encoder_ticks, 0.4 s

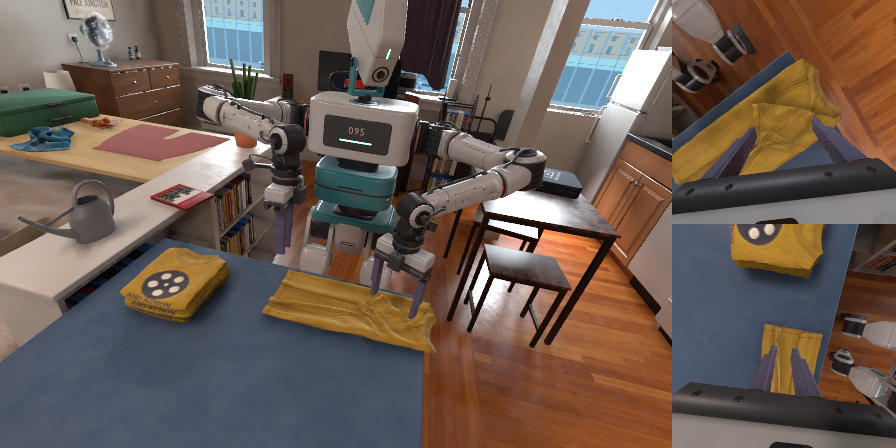R joints 105 24 -99 91 99 -85 -26, 497 -86 972, 9 0 -100, -100 -2 -9, 26. L joints 98 41 -108 98 94 -77 29, 477 203 866, 0 0 -100, 44 90 0, 103. Torso joints 343. Base. Camera 1120 174 1442, -84 -18 -51, -26 96 9
3241,2324,924,3083,3175,1078,1757,26,3158,2517,821,3162,3116,1176,2380,103,343,0,0,2048

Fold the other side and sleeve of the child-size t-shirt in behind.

3241,2324,924,3083,3174,1078,1757,26,3151,2527,819,3259,3087,1186,2470,92,343,0,0,2048
